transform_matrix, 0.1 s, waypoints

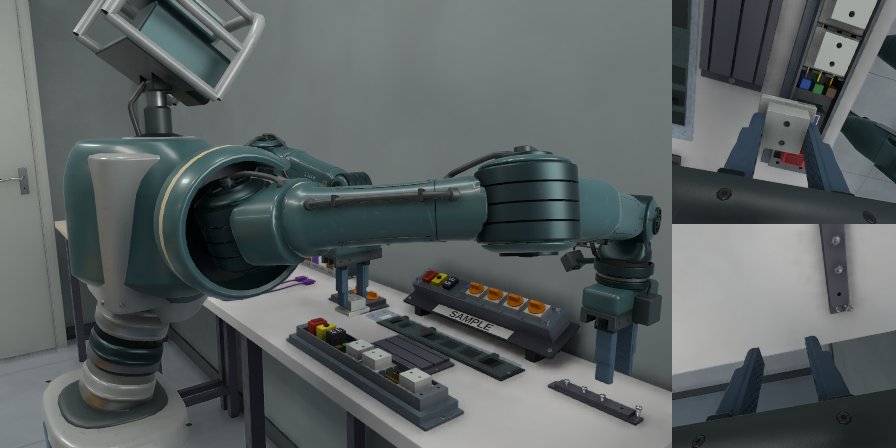R 489 -448 957, 0 0 -100, 100 0 0, 40. L 371 -8 964, 0 1 -100, -100 -5 0, 35. Base. Camera -203 -780 1288, 56 81 -18, 82 -57 -1
right matrix: -0.003 1.000 0.000 0.489 1.000 0.003 -0.003 -0.448 -0.003 0.000 -1.000 0.957; gripper: 0.040
left matrix: 0.049 -0.999 0.000 0.371 -0.999 -0.049 0.006 -0.008 -0.006 0.000 -1.000 0.964; gripper: 0.035
base: 0.000 0.000 0.000

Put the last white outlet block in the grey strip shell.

left matrix: 0.024 -1.000 0.008 0.353 -1.000 -0.024 0.003 -0.085 -0.002 -0.008 -1.000 0.964; gripper: 0.000
base: 0.000 -0.001 0.000
